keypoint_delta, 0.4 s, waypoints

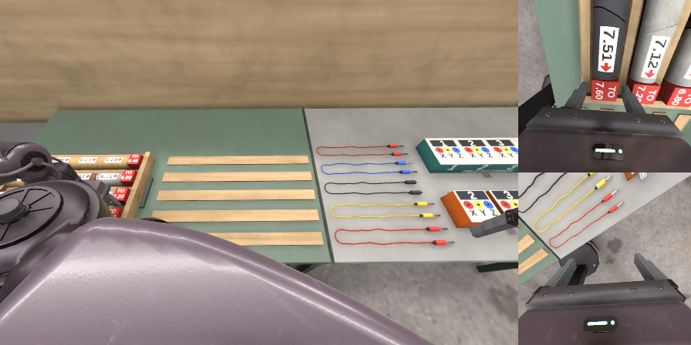R 487 391 90, 0 100 0, 90 0 -44, 110. L -457 590 226, 0 100 0, 0 0 100, 63. Base. Head 26 57. Camera 649, 0 84 54, 100 0 0

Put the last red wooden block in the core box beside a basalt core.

R500499499498499500499502502 L500430500500500496500500504 B500500500
